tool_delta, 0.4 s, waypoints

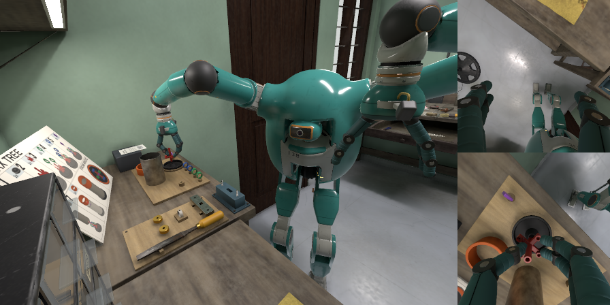R -280 338 859, 0 100 0, 99 0 -16, 19, tips 0 -18 145, 12 18 146, -12 17 146. L 278 199 376, 0 100 0, -91 0 41, 126, tips 0 75 145, 12 -74 147, -12 -74 147. Base. Camera 415, -3 38 92, 100 8 0

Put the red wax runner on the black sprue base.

R502503503500500501485t500509497i500493498m500493498 L500500500 B500500500
